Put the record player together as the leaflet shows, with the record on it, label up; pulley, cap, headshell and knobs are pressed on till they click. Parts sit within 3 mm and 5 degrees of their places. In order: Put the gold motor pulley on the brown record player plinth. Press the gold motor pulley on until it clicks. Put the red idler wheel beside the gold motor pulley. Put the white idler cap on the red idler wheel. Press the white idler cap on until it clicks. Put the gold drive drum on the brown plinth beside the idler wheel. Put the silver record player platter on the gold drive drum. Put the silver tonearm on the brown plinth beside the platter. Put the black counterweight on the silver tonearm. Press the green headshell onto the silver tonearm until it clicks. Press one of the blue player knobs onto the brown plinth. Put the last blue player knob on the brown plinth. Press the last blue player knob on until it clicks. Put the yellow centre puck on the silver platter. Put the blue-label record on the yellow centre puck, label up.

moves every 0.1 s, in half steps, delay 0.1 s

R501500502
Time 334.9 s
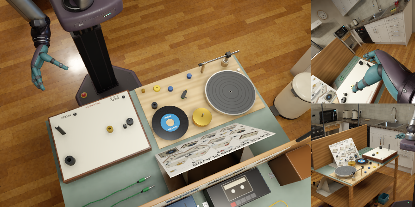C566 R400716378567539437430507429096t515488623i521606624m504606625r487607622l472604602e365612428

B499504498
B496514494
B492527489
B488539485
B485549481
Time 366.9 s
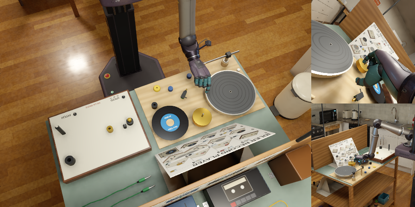C566 R557766392506590457542458420036t515512624i515582626m506543574r490540566l479539559e526645449

R562498513539542445500
R561498514539542445500
R563498515540542447500
R571498520540542447500
R575500519539542445500
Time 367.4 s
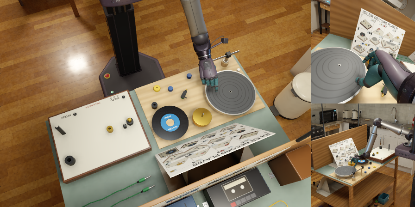C566 R572766396533592477500476403036t515512624i515582626m506543574r490540566l479539559e521644443

R575500519539542445500
R573500519537542446500
R565500518535538450500
R543500513526526465500
hold
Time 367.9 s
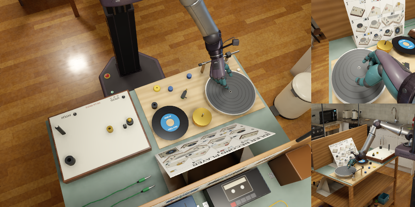C566 R589766400562577487466511407036t515512624i515582626m506543574r490540566l479539559e518650437

R504498502503504493500
hold
hold
R497498502500500500500
R500508500
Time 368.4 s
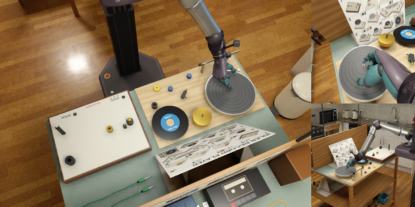C566 R592766401567573487462519409036t515512624i515582626m506543574r490540566l479539559e518651436

R507524500
R512538500
R512542500
R507538500
R503532501
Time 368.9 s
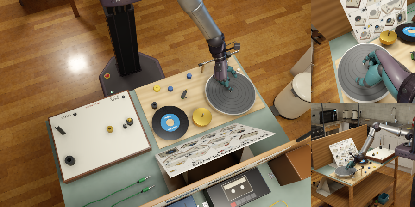C566 R594771401567573487462519410036t515512624i515582626m506543574r490540566l479539559e520657437

R493524504
R484512512
R475508520
R470504523
R463504528i497502499
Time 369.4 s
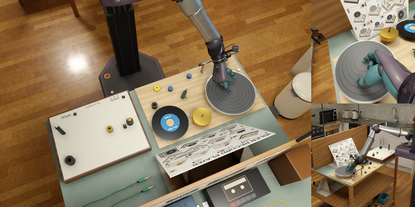C566 R594775402567573487462519409036t515512624i517581626m506543574r490540566l479539559e521660437

R463504528i497502499
R463504528
R465504526i496501500
R470504523
hold
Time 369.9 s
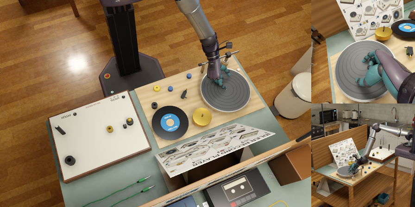C566 R588775406567573487462518409037t515511624i517583625m506543574r490540566l479539559e519658436

Ri495500500
hold
hold
R486506504i495500499
R482506502
R478506499i495500499
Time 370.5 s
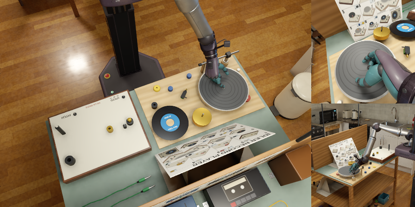C566 R586775408568572486463518409037t515511624i516583626m506543574r490540566l479539559e519657436

R478506499
hold
Ri496504500
Ri496506500
Ri497507500
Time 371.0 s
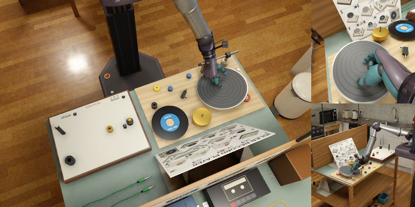C566 R584775407568573487462518409034t515511624i514578625m506543574r490540566l479539559e518656435

Ri497508500
Ri498508500
R496504500i498509500
R498498501i498510500
R500492500i498511500
R500486500
R499474498i499509499
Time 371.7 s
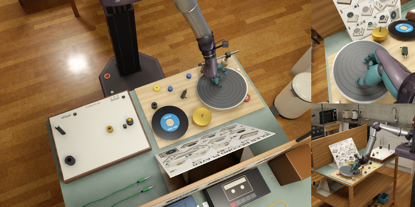C566 R584775407567573487462519409037t515512624i513583625m506543574r490540566l479539559e518656435

R496458498
R497442499i501500500
R498434501i502494501
R499444503i502493501
R499466503
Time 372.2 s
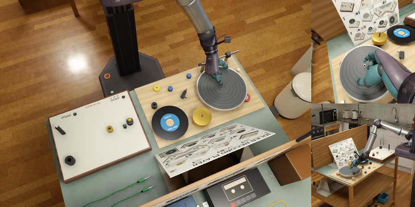C566 R584765407567573487462519410038t515511624i514585625m506543574r490540566l479539559e516648436

R498484501
hold
hold
hold
hold
B501506498
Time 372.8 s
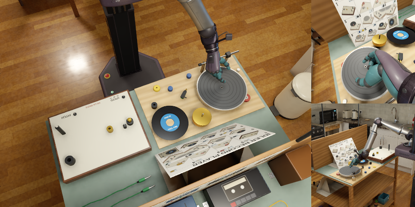C566 R584762407567573487462519410037t515511624i515582626m506543574r490540566l479539559e515644436

B502516495
B504528491
B506539488
B507547485
B507553484
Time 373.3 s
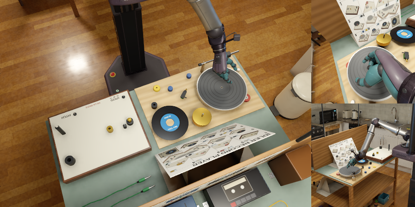C566 R594762405567573485459519411037t515511624i515582626m506543574r490540566l479539559e524645437

B508556483
B509558482
B509557482
R496498500 B508553483
B506546485
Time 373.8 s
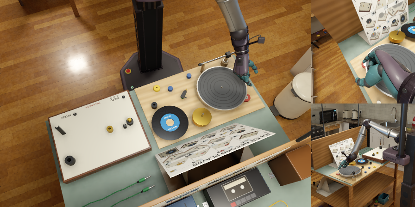C566 R618762401566573481453519414037t515511624i515582626m506543574r490540566l479539559e549645437

B505538488
B504529491
B503518494
hold
hold
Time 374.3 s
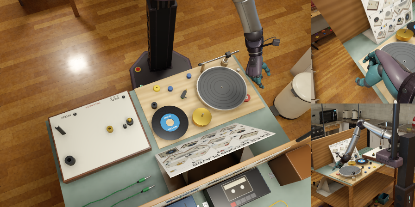C566 R630762398565573478450519415037t515511624i515582626m506543574r490540566l479539559e564644437

hold
hold
hold
hold
hold
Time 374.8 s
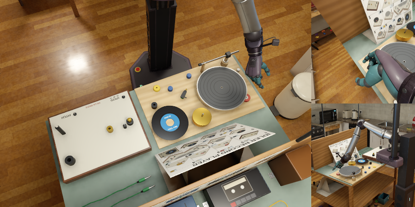C566 R629762398565573479450519415037t515511624i515582626m506543574r490540566l479539559e565644437

R497498502
hold
hold
R495506491505494520500
R491514482509488541500
R490518473513482555500
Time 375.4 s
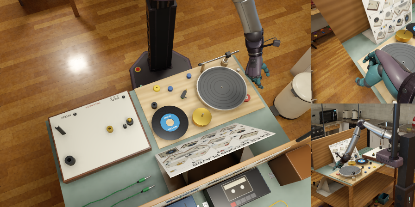C566 R629763398561577481451517415037t515511624i515582626m506543574r490540566l479539559e565644437

R490520473515480559500
R491522475516480561500
R491522475514480562500
R493524476515480563500
R492524479515480563500
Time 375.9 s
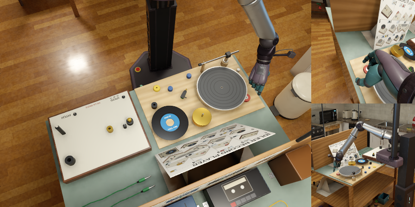C566 R626769392523597496458506410037t515511624i515582626m506543574r490540566l479539559e569648439

R491526477517480562500
R491528477517480562500
R490530476516480561500
R489530479514482557500
R492520486509488541500
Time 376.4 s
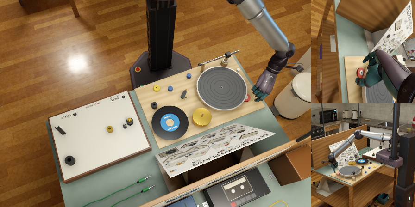C566 R623775387478597508470501405037t515511624i515582626m506543574r490540566l479539559e575667439

hold
hold
hold
R496498500500498500500
hold
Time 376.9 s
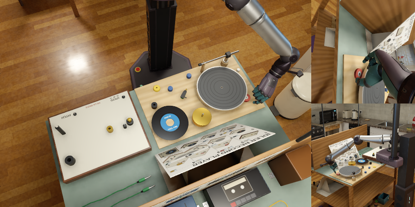C566 R622777386464593510473500404037t515511624i515582626m506543574r490540566l479539559e579679443

hold
hold
R484508505
R471520511
R462528511
R464528510
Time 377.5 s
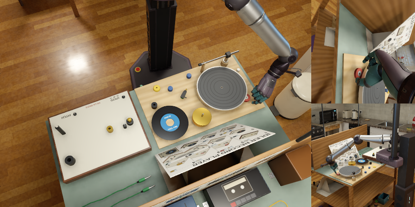C566 R620778386464593510474500403037t515511624i515582626m506543574r490540566l479539559e578678442

R470528509
R475526509
R483518506
R490508504
hold
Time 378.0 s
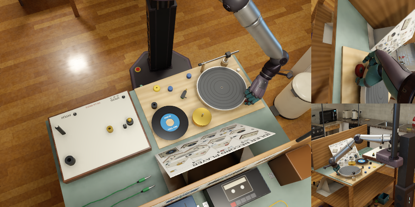C566 R614785388464593510474500403037t515511624i515582626m506543574r490540566l479539559e576678440

hold
hold
Rt500504500i500496500
hold
Ri500495500
Rt500504500i500495500
